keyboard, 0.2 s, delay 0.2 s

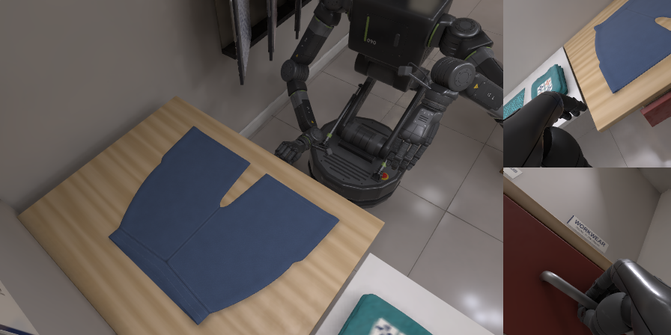R 48 1052 743, -61 34 -71, -21 -94 -26, 0, tips 14 41 123, 17 49 124, 4 49 122, -12 54 120, -27 50 109. L 359 747 575, 0 100 0, 64 0 77, 96, tips 15 12 123, 21 -106 124, 4 -106 125, -13 -107 122, -28 -104 102. Base. Camera 1110, -5 81 58, 100 6 0

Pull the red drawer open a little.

R> a1 s1
